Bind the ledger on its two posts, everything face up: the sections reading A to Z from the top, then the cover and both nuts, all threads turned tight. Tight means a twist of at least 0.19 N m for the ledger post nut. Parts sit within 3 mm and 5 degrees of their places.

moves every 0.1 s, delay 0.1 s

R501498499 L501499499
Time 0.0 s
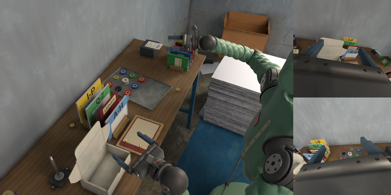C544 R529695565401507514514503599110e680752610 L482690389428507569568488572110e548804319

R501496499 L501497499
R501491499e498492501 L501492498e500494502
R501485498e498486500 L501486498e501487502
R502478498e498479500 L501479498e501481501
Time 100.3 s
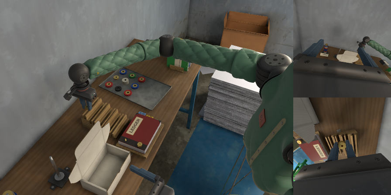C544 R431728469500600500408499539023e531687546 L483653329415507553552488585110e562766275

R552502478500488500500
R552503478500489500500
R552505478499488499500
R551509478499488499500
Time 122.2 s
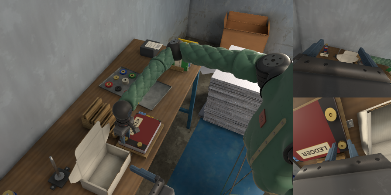C544 R473766451500600500467500406033e543698556 L483653329415507553552488585110e562766275

R501498500500451500500
R501498500500450500500
R501499501500454500500
R501498501500471500500
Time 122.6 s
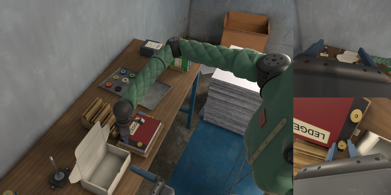C544 R473766451500600500529500404033e542695556 L483653329415507553552488585110e562766275

R501498500500489500500
R501499500
hold
R501499500500500500467
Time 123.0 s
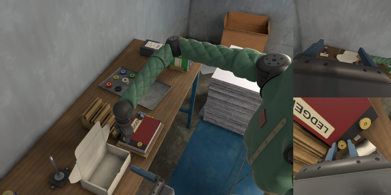C544 R473766451500600500553500415033e542694556 L483653329415507553552488585110e562766275

hold
hold
hold
R501498501500504500500
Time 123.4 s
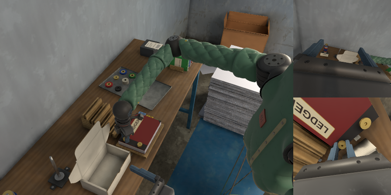C544 R473766451500600500553500415023e542694556 L483653329415507553552488585110e562766275

R501498501500520500500
R501498500500538500500
R501498500500547500500
R501498500500549500500
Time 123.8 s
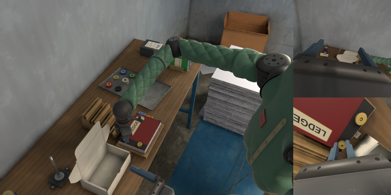C544 R473766451500600500527500404023e542696556 L483653329415507553552488585110e562766275

R501498500500549500500e499508496
R501499500500549500500
R501499500501550500500
R501498500501549500500
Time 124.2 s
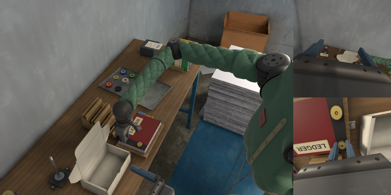C544 R473766451500600500449500414023e544700556 L483653329415507553552488585110e562766275

R501499500500549500500
R501499500500550501500
R501499501501550501500
R501499500500550500500
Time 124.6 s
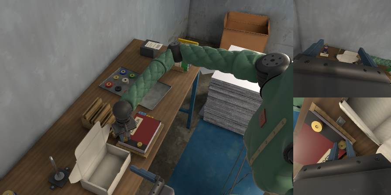C544 R473766451500600500405500468023e545705555 L483653329415507553552488585110e562766275

R501499500500549500500
R501499500500546500500e499508496
R501499500500529500500
R501499500500512500500
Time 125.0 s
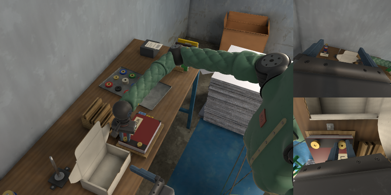C544 R473766451500600500404500527023e546708555 L483653329415507553552488585110e562766275

hold
hold
R501499500500500500510
hold
hold
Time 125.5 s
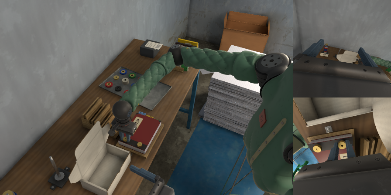C544 R473766451500600500407500538029e546708555 L483653329415507553552488585110e562766275

hold
R502498501500497500500
R502498501500480500500
R501498500500462500500
